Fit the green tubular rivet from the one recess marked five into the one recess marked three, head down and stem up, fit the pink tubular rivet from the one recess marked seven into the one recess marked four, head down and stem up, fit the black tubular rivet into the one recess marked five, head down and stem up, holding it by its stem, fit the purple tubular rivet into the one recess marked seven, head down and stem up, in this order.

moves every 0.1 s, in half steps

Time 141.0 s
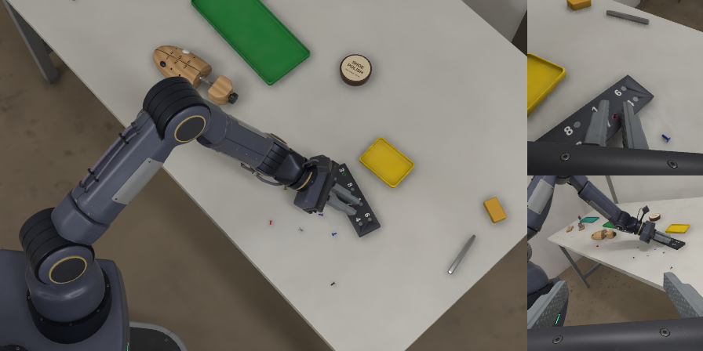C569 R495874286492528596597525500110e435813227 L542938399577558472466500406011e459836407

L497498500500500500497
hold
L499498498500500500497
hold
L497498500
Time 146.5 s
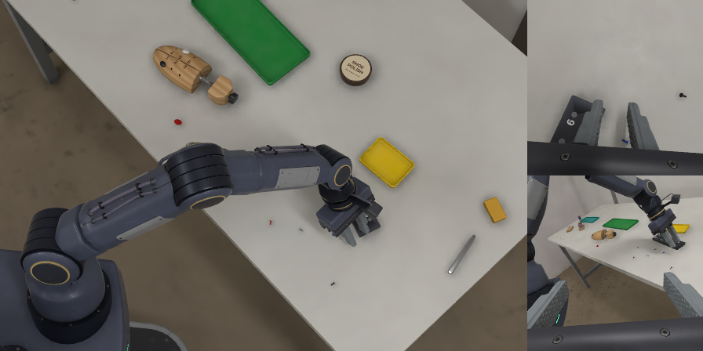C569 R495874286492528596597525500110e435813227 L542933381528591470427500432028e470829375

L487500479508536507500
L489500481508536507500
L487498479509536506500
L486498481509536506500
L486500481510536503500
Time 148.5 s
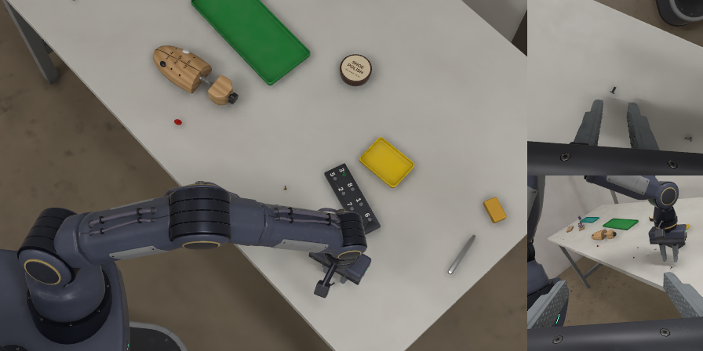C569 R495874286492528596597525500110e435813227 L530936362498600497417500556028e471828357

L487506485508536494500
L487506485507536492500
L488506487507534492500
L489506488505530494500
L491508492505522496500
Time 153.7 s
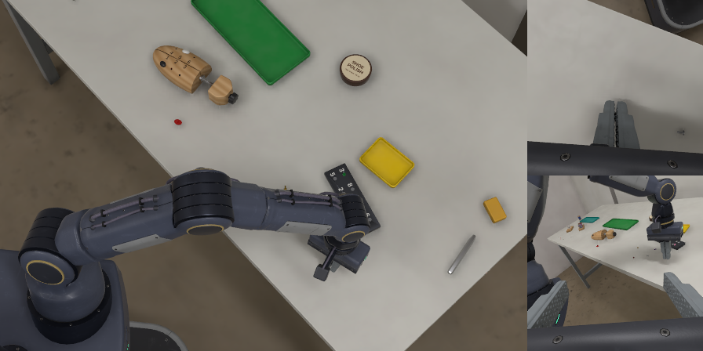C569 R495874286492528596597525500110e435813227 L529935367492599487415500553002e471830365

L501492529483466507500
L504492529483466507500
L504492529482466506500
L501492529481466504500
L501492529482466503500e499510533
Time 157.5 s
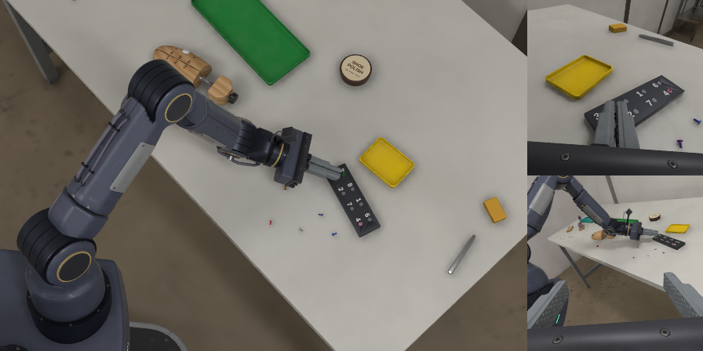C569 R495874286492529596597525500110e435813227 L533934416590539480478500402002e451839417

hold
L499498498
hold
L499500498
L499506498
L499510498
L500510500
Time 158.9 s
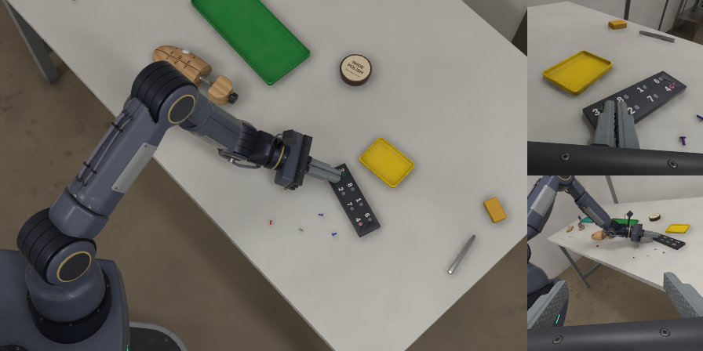C569 R495874286492529596597525500110e435813227 L534937416590539480478500402002e452841418

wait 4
L497498500
hold
hold
hold
L499494498
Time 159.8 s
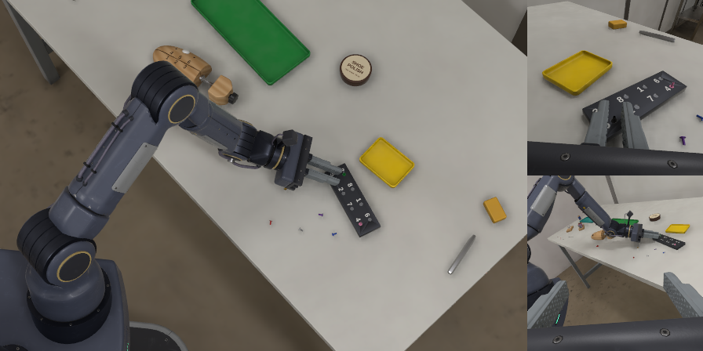C569 R495874286492529596597525500110e435813227 L534937416590539480478500402014e452841418

L499488498
L495482494
L491478484502498503514
L481482464503498510500
L471488444503498518500
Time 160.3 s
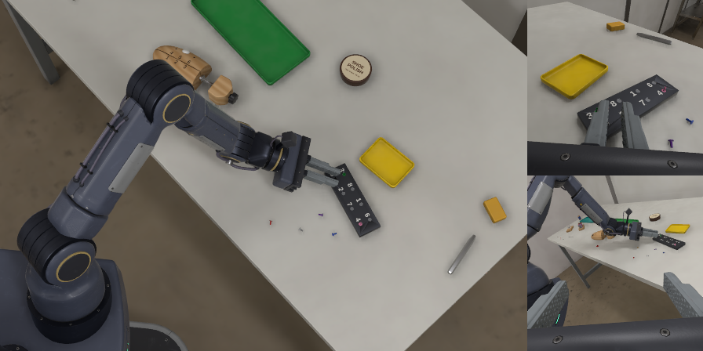C569 R495874286492529596597525500110e435813227 L532933412589542481479500402020e451836415

L464502430504496522500
L466514430505496521500
L473522443503498518500
L481522464503500510500
L489516481502500506500
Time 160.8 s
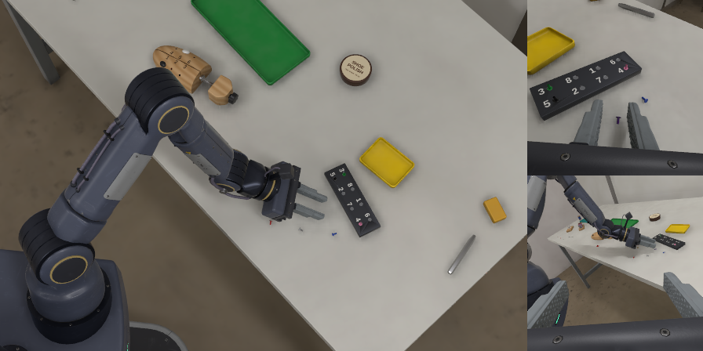C569 R495874286492528596597525500110e435813227 L525937397581557485482500402028e453829407

hold
hold
hold
L500506500499502498496
L500514500499506498500
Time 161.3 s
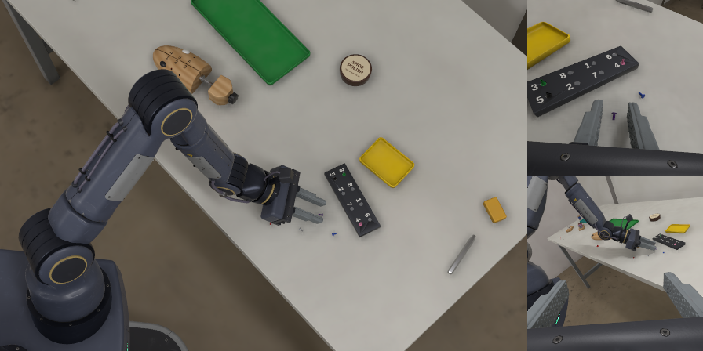C569 R495874286492528596597525500110e435813227 L524939396581557484481500402028e453830407

L500514500
L498508501
L497504500500500500496
L497504500
L499502498500500500496
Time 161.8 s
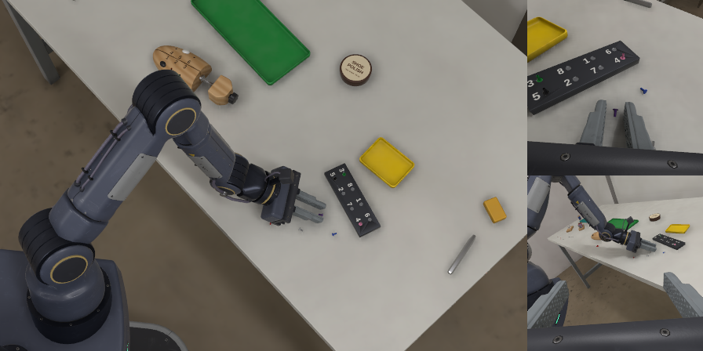C569 R495874286492528596597525500110e435813227 L525941397580557483479500402016e455833409

hold
L499500498501500502496
hold
L499500498500500500497
hold
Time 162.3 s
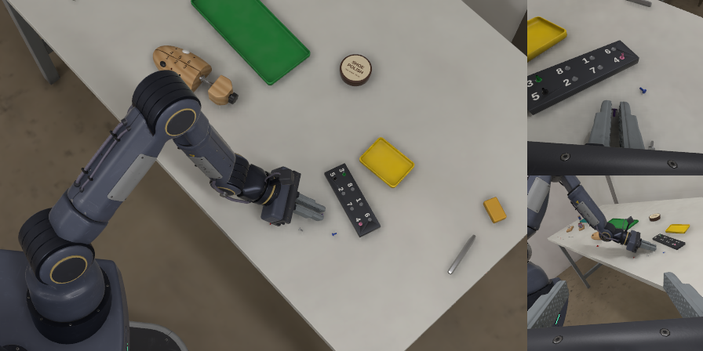C569 R495874286492528596597525500110e435813227 L524941396580557483479500402008e455832408

L498500501500500500497
hold
L500500500500500500497
hold
hold
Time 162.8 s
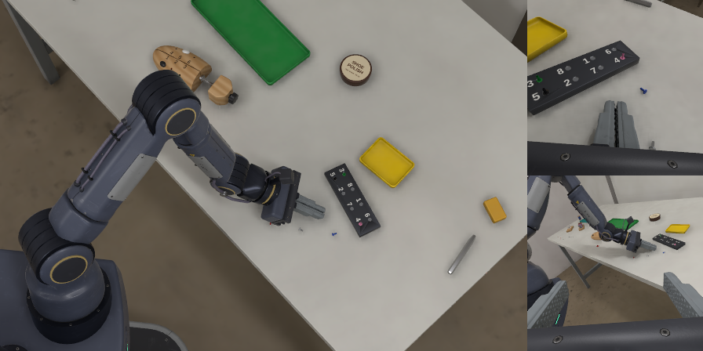C569 R495874286492528596597525500110e435813227 L525941397580557483479500402002e455832408

L499496498500500500505
L499492498
L502486499501504502500
L507482500501510504500
L514480502500514507500
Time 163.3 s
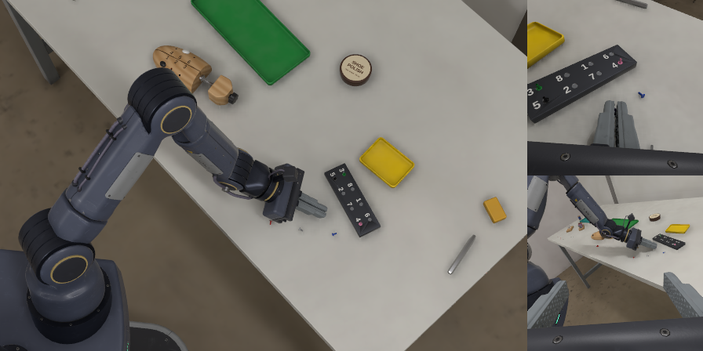C569 R495874286492528596597525500110e435813227 L526938396578559479475500403002e453831408

L517482503502518513500
L520484503507522520500
L521488505511522525500e516482464
L521492502514520529500e535480440
L519492499515518531500
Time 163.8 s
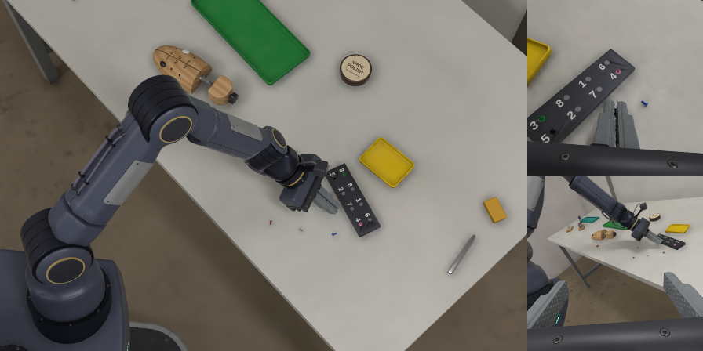C569 R495874286492528596597525500110e435813227 L532936397559576472457500410002e454826403

L514494502515516531500
L510498500515514531500
L511498502518514531500
L512496499519512533500
L510498500521512532500
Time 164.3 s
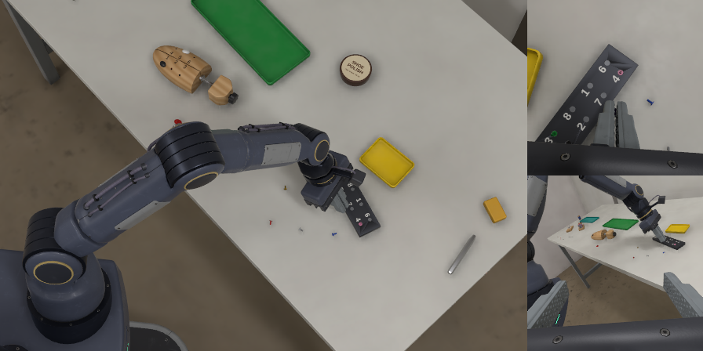C569 R495874286492529596597525500110e435813227 L535935398531593479446500416002e466827383

L510498500521512529500
L508500501521512529500
L508500501521510529500
L508500501521510529500
L508500501524510529500
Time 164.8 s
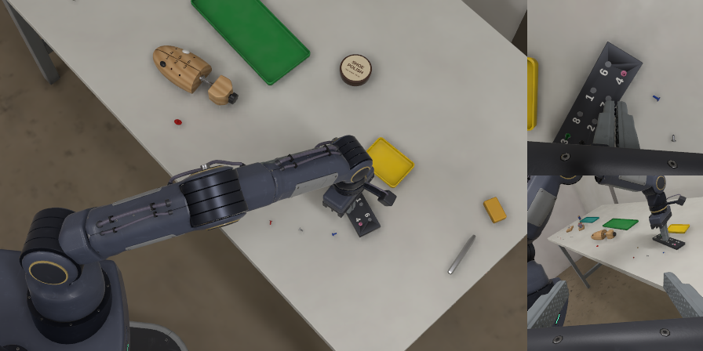C569 R495874286492528596597525500110e435813227 L538935398504600497437500422002e475836368

L507502500524510529500
L507502500523508528500
L506502501522508523500
L504504502520508520500
L501504502515506517500
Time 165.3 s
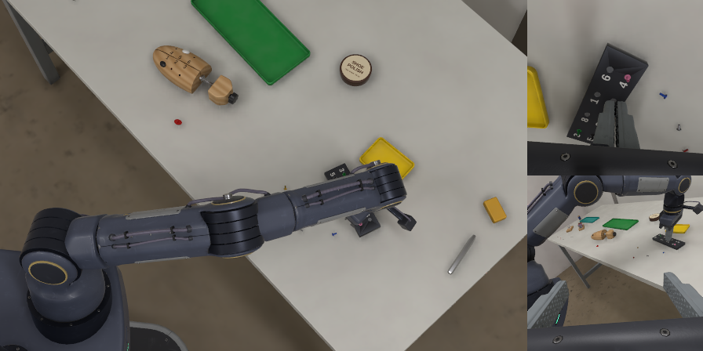C569 R495874286492528596597525500110e435813227 L540936398482597518431500427002e482851361

L501504502511504512500
L498502501508502507500
L497500500
hold
hold
L500504500
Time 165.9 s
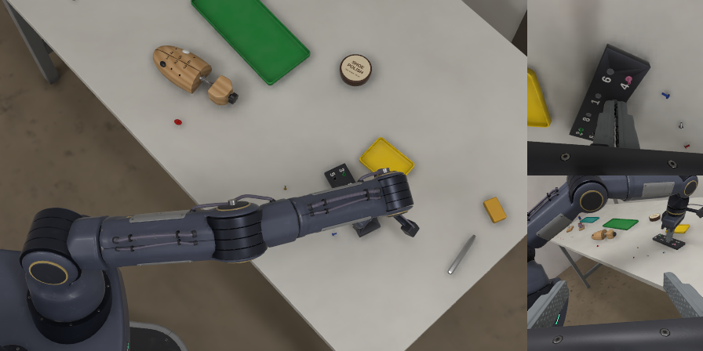C569 R495874286492528596597525500110e435813227 L541937398478595522430500428002e484856360

L500510500
L499512498
L499508498
L497504500
hold
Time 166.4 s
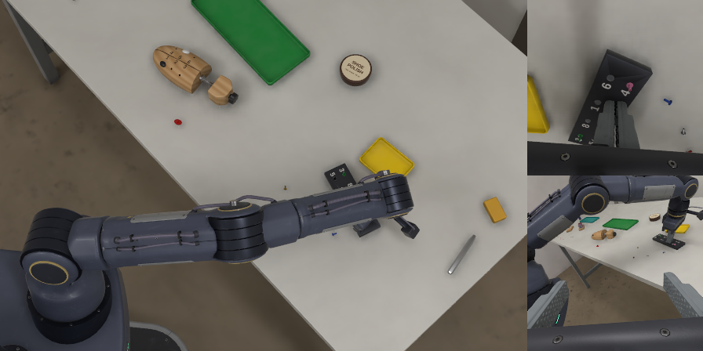C569 R495874286492528596597525500110e435813227 L541939398478595522430500428002e484858360

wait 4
L497498502
hold
hold
hold
L497500500500500500512
hold
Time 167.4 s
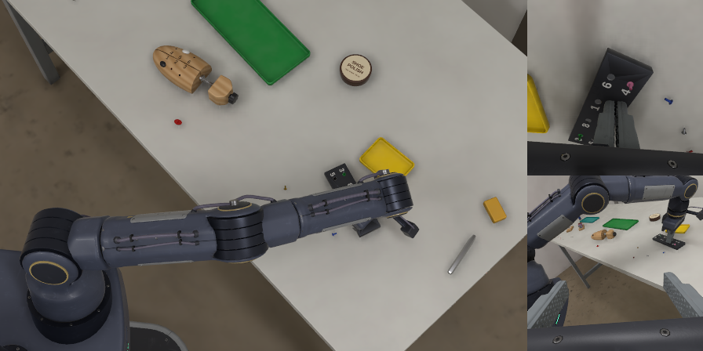C569 R495874286492528596597525500110e435813227 L541939399478595522430500428002e484857360

hold
hold
hold
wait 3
L498492501
L497488500
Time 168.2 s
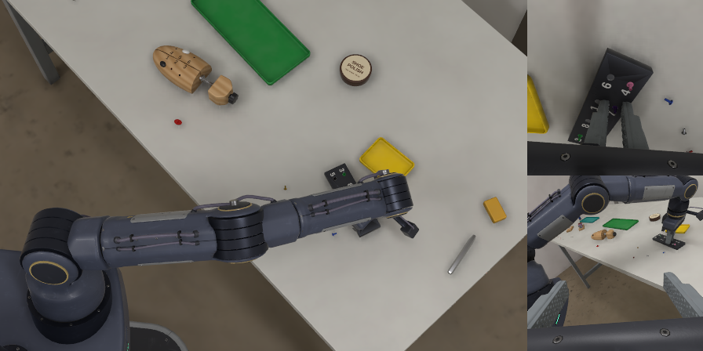C569 R495874286492528596597525500110e435813227 L541939399478595522430500428014e484857360

L497480500498500497500
L493476498494500495540
L490468497490500490540
L485462496487500485540
L482454496481500481540
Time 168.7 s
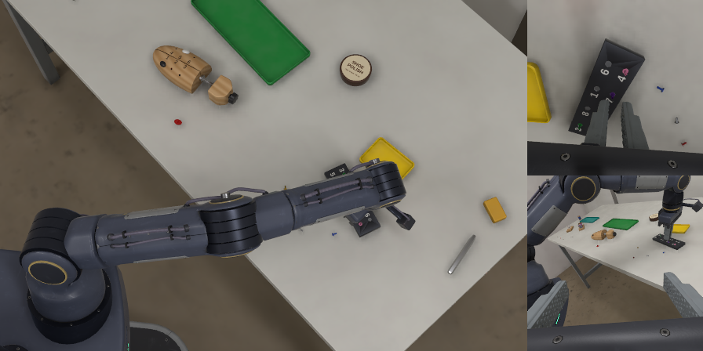C569 R495874286492528596597525500110e435813227 L539932398485598515430500428018e481846360

L481452494479500478540
L478450494478500477540
L478450494478500477540
L478452494478500477540
L478456494479500478540
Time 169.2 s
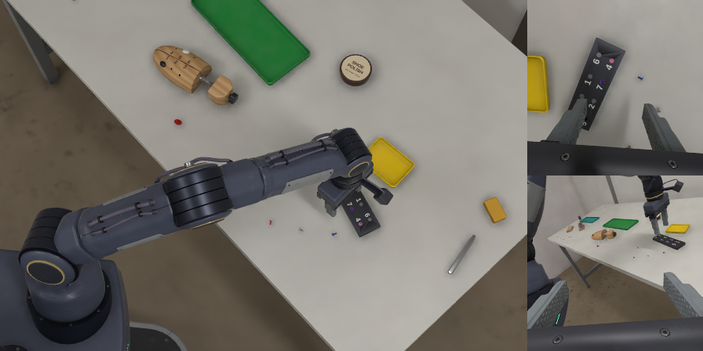C569 R495874286492528596597525500110e435813227 L534920397506600495430500428071e468826367

L479458495480500480539
L482464496481500481500
L485474496485500486500
L489482495490500490500
L493490498494500495500
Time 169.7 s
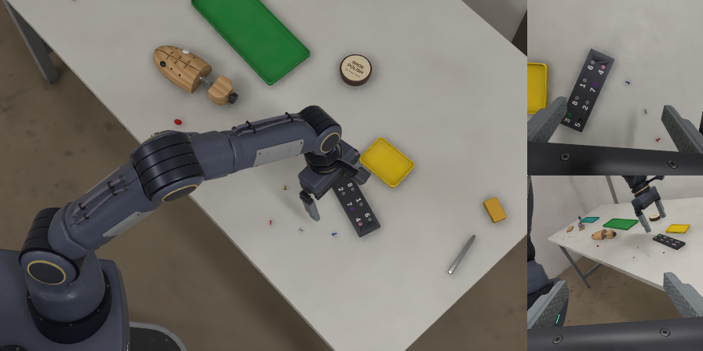C569 R495874286492528596597525500110e435813227 L530912395520596481430500428110e458816374

hold
hold
hold
hold
hold
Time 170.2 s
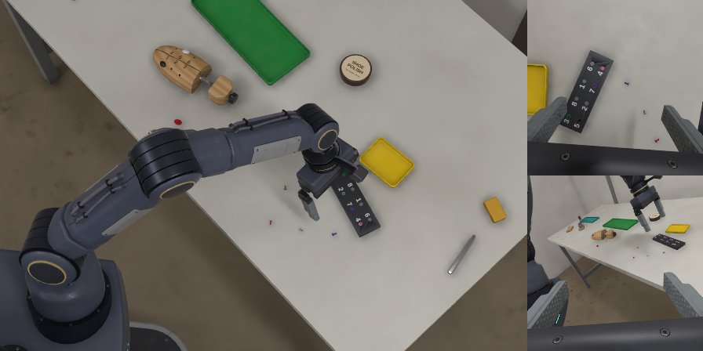C569 R495874286492528596597525500110e435813227 L530911395521596480430500428110e458816375

hold
hold
hold
hold
hold
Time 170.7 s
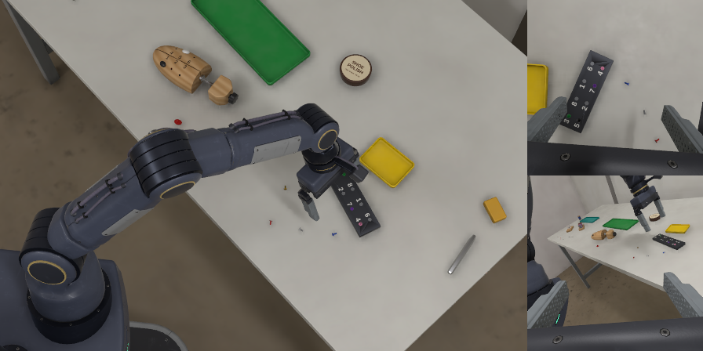C569 R495874286492528596597525500110e435813227 L530911395521596480430500428110e458816375

done
